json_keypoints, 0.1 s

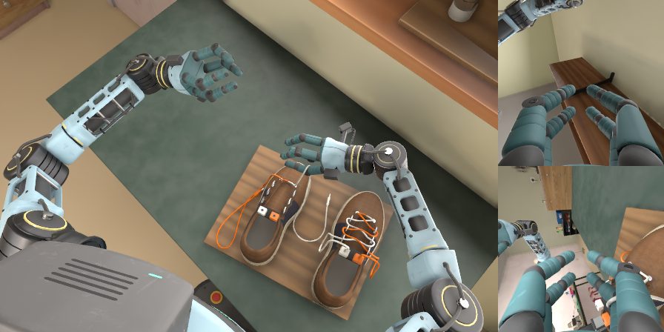R 500 12 188, -20 92 -34, 0 -34 -94, 16, tips 19 -16 131, 19 16 131, -19 16 131, -19 -16 131. L 509 156 402, 16 -91 38, 98 18 0, 15, tips 19 16 131, 19 -16 131, -19 -16 131, -19 16 131. Base. Camera 149 -127 1025, 31 23 -92, 48 -88 -6
{"right": {"points": [523.6, -98.1, 228.3, 499.7, 18.5, 204.8, 499.6, 6.2, 171.2], "thumb": [18.6, -16.1, 131.2], "index": [18.6, 15.9, 131.0], "middle": [-18.6, 16.0, 131.1], "ring": [-18.6, -16.3, 131.2]}, "left": {"points": [489.1, 265.7, 356.3, 526.1, 159.6, 401.7, 491.5, 153.3, 401.7], "thumb": [18.6, 15.6, 131.1], "index": [18.6, -15.7, 130.9], "middle": [-18.6, -15.8, 131.0], "ring": [-18.6, 15.7, 130.9]}, "base": [0.0, 0.0, 0.000]}

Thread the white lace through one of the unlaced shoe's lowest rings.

{"right": {"points": [519.7, -92.7, 271.2, 501.5, 24.8, 247.1, 501.6, 12.4, 213.4], "thumb": [18.6, -16.2, 131.2], "index": [18.6, 16.3, 130.7], "middle": [-18.6, 15.8, 131.0], "ring": [-18.6, -16.4, 131.2]}, "left": {"points": [489.0, 265.7, 356.2, 526.1, 159.5, 401.6, 491.4, 153.2, 401.6], "thumb": [18.6, 15.8, 131.2], "index": [18.6, -16.1, 131.1], "middle": [-18.6, -16.1, 131.1], "ring": [-18.6, 16.0, 131.0]}}
